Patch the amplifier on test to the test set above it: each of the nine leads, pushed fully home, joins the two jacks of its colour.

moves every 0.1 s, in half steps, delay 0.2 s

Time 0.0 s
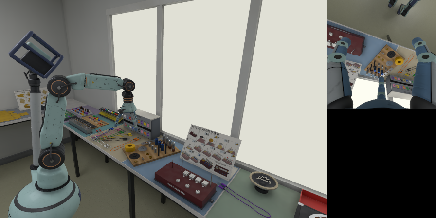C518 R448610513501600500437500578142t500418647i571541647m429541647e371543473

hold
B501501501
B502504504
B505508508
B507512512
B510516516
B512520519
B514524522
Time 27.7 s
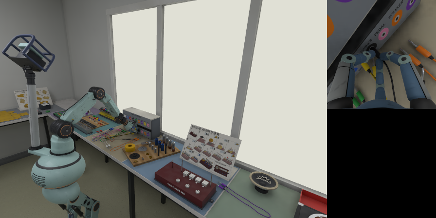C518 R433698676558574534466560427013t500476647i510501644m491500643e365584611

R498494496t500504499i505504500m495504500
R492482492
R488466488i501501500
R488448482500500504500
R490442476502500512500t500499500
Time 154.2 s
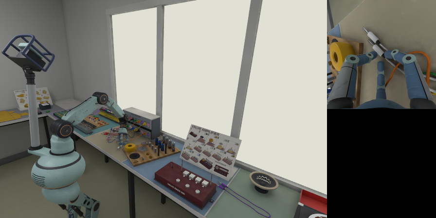C518 R407707626504579439494561579021t500480647i517507645m485507645e369596616

Rm518491490
Ri488498495m512497494
Ri488500495m512499495
hold
hold
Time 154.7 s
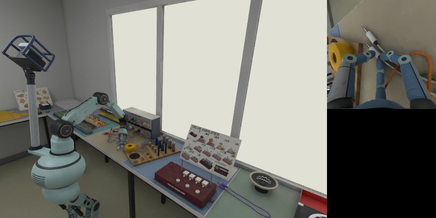C518 R408708626505579439494562579011t500475647i509500643m493500642e370597616

hold
hold
hold
hold
R500496502
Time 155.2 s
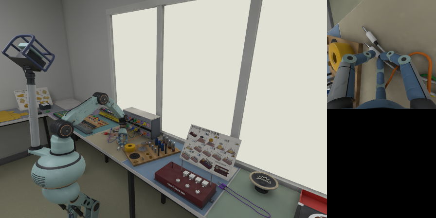C518 R408708626505579439494562579011t500475647i509500643m493500642e369596616

R498490502
R492482498
R482472494500498500500
R466460496500488500500
R448452500498472502500
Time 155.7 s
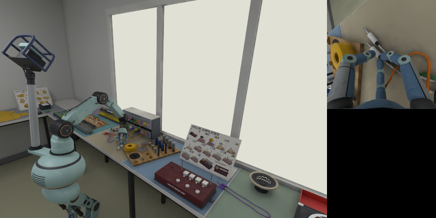C518 R406705625505579439493561579011t500475647i509500643m493500642e368593615

R430448517496450502500
R420446533496430502500
R424446553500418502500
R437446569502414500500
R453448582502416498500
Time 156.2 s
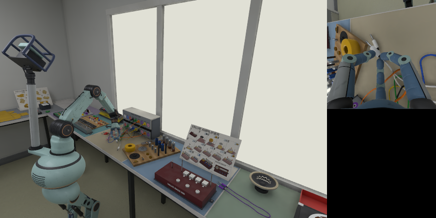C518 R390692630530578445460563567011t500475647i509500643m493500642e348575613

R469452592504420496500
R483462600504424496500
R497476602502430494500
R513496602498438492500
R525514602496440490500
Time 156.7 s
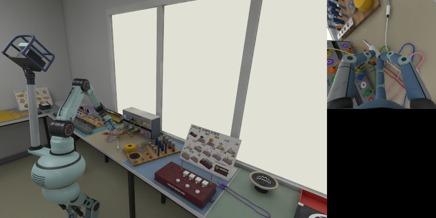C518 R382679658563577487426564519011t500475647i509500643m493500642e334567609

R531526590492442490500
R535532572486444490500
R534538548482448490500
R532542532480448490500
R532542522478448492500
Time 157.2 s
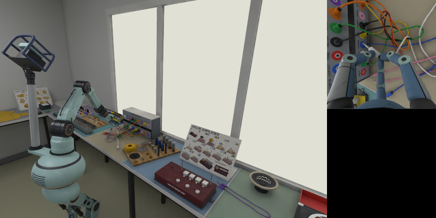C518 R388684680569572513432569477010t500475647i509500643m494500642e337575616

R530544520478448492500
R528540518480454492500
R524536516482460494500
R518522510486472496500
R510514506492482498500
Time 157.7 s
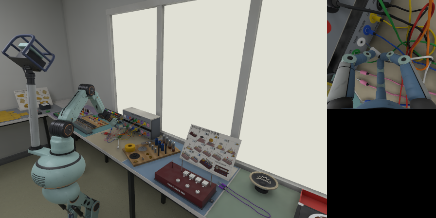C518 R396696687564571530460564434010t500475647i508500643m494501642e343582619

R506506504498492498500
R502502502500496498500
hold
R500500500
hold
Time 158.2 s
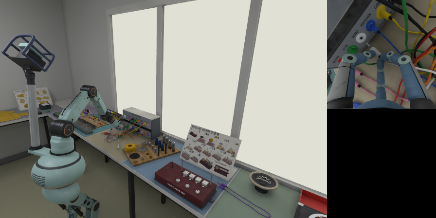C518 R398698688563571533468562428010t500475647i508500643m494501642e345583619

hold
hold
Ri481494486m517494486
Ri480494485m518494485
Ri481495486
Ri481498488m517497488
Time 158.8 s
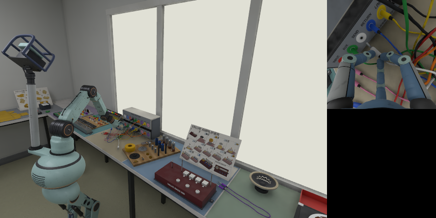C518 R398698688563571533468562428010t500475647i508498641m494498641e345583619

Ri482499489
hold
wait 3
R504502506500502500500
R506504510500504500500
R510504516500504500500
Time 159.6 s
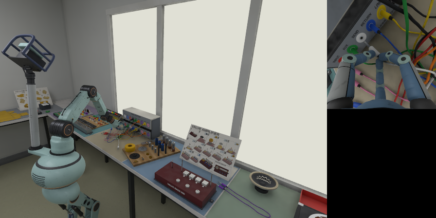C518 R398698688563571533468562428010t500475647i508497641m494498640e345583620

R512504518502506500500
R514502518
R512502514
R508500510
R506500508
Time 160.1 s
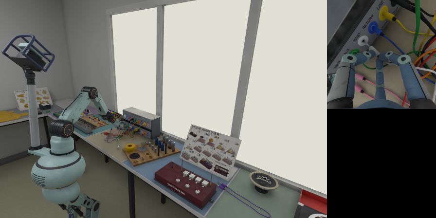C518 R401699692564571531465562430010t500475647i508497641m494498640e346587622

hold
hold
hold
R508496508
R514496518
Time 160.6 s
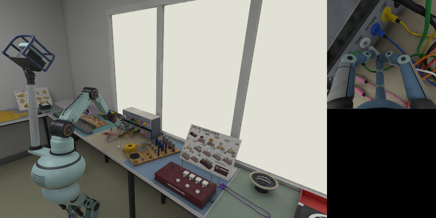C518 R402699693564570531465562430010t500475647i508497641m494498640e346587622

R518498522
R520498522
R522498524
R524498528i482495488
R528498532
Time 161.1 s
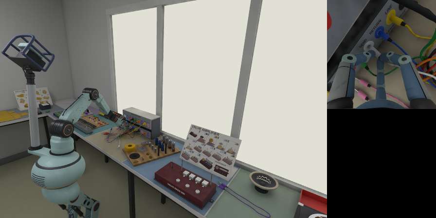C518 R405698697564571531465562430010t500475647i508502642m494502641e348590623

R532500532
R522498522
R518502518
R508510502
R496514490
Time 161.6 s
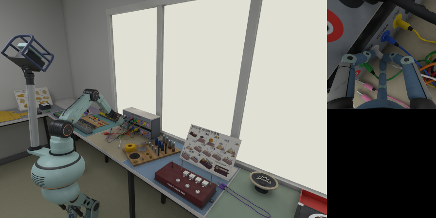C518 R407697700564571530464562430015t500475647i509507642m494509642e349591623

R494512490
R496508494
Ri481499489m517497489
Rm517498490
Rt500501500
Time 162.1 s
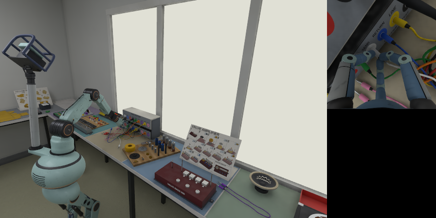C518 R406699698564570531465562430011t500475647i509497641m494499640e348591623

Rt500502500
Rt500505500i503510505m496508505
Rt500506500i511514507m486512508
R500502498t500506499i513516507m484514508
R500502496i512514505m485513505
R496496494i503503501m490509502
R488482488i498498499m494506501
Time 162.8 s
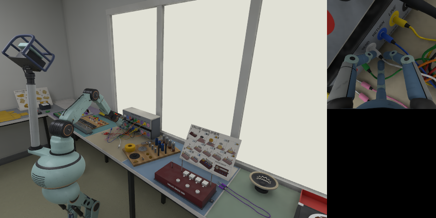C518 R406698698564570531465563430025t500479647i518511647m483509647e348590623

R478468482m497503501
R466454478498498500500t500500501m500501500
R456446476498494502500t500499500m503498499
R452448476496482506500m506495499
R452458478494468510500t500499500m506495498
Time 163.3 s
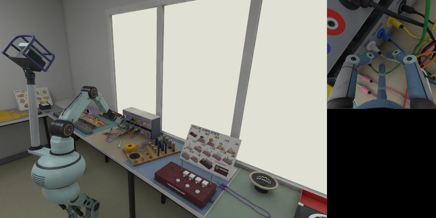C518 R400691694563571532466562429029t500482647i518511647m476516649e344580618

R460468482492454514500m504496499
R466476486492442516500
R468480488492436516500
R468482486494432516500
R470486486494432516500
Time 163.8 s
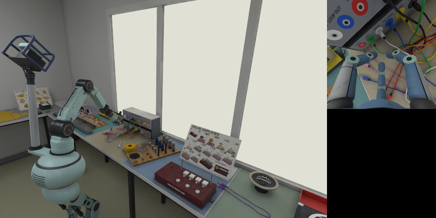C518 R388681689540578548491555417025t500480647i518510647m482511647e344566605

R472492486496432516500
R476502490496432516500
R478512492496430516500
R482524492494428516500
R484530492494428516500
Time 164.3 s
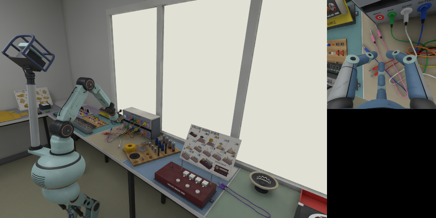C518 R378679686495583555536553423024t500480647i518510647m482510647e352565600

R486536492496426518500
R486536494498426518500
R486534496498432516500
R486530496498438512500
R490520496500454508500
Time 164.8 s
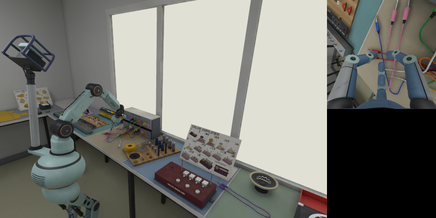C518 R372688683449581529572558462024t500480647i518510647m482510647e365583610

R494512498500472506500
R496506498500486504500
hold
hold
R500500502500500500500
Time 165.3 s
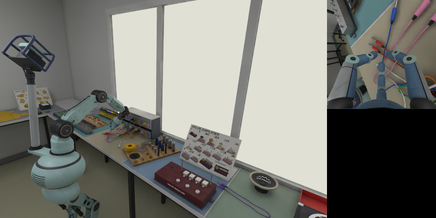C518 R370691682440579515576562480024t500480647i518510647m482510647e367592615

hold
hold
hold
R490508502
R478516506
R462526510500498500500
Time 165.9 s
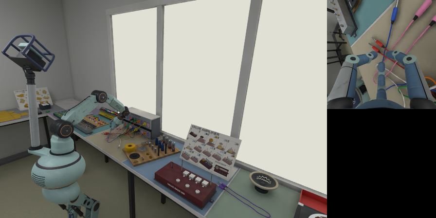C518 R369692682440579515576562480024t500480647i518510647m482510647e367592615

R450534514
R450540514
R458538512
R472534508502498498500
R486530504
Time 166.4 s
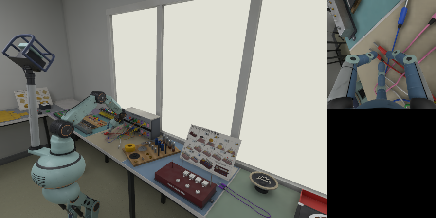C518 R358701686440579514576562481024t500480647i518510647m482510647e363596620

R494526500500500500500
R502518500
R510510498
R516506494
R518506494
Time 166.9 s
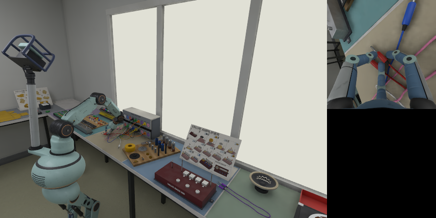C518 R357707686440579514577562482023t500480647i518509646m483508646e363599621

R516508496
R508510498i500504501m500504501
R500510500m500506501
Rm499507501
Ri500507502
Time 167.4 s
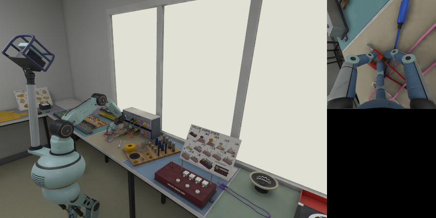C518 R359707686440579515577562482021t500480647i517505645m483505646e364600621

Ri500508502m499508502
Ri501509503m499509502
Rt500495500i489498500m511498500
Ri479492490m522492490
Rm521493490
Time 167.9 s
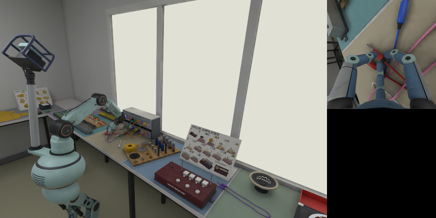C518 R359707686440579515577562482021t500480647i517506645m482505645e364600621

Ri488497494m513496494
Ri489500496m511500496
hold
hold
hold
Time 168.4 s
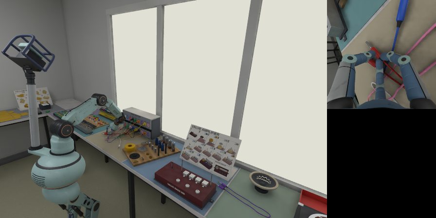C518 R359708685440579514577561482012t500476647i509501644m491500644e364601621

hold
Rm511499495
hold
hold
R500498500
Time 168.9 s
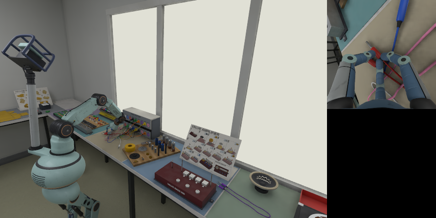C518 R359708685440579514577561482012t500476647i508501644m491500644e364601621

R502492500500502500500
R504480500500508500500
R508468498500520498500
R514454496498538496500
R520442494496554494500
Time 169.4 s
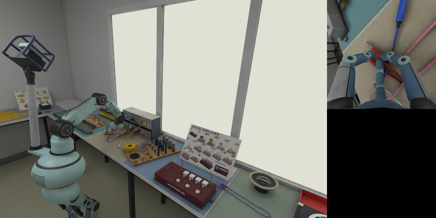C518 R360704685442579519576561476012t500476647i508502644m491500644e364596619

R532434492498568490500
R542432492500576488500
R552430494502580490500
R560430493504580490500
R562436495504578490500
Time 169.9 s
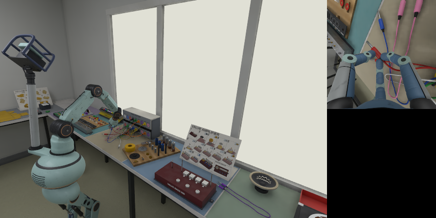C518 R369689685466583545554556438012t500476647i508502644m491500644e357572605

R560444499506576492500
R552458504506574494500
R548474510506572494500
R544488516506570496500
R540496518506570496500
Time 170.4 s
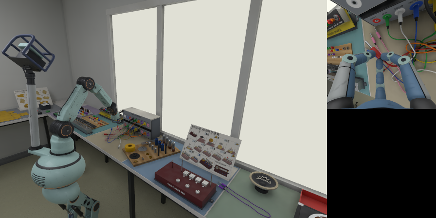C518 R388673685514580558498559419012t500476647i508502644m491500644e349561596

R536498518508566496500
R530498516510556498500
R522498514508540498500
R514498510504524498500
R508500504502512498500
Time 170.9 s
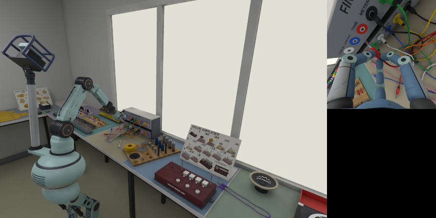C518 R397672688545576548458565436012t500476647i508502644m491500644e345564602

hold
R500500502500502498500
hold
R500500502500500500500
hold
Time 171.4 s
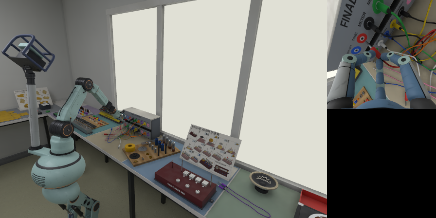C518 R399672689548575545455566439012t500476647i508502644m491500644e345565603

hold
hold
R500500500498498500500
R502498502494498500500
R506498506490496500500
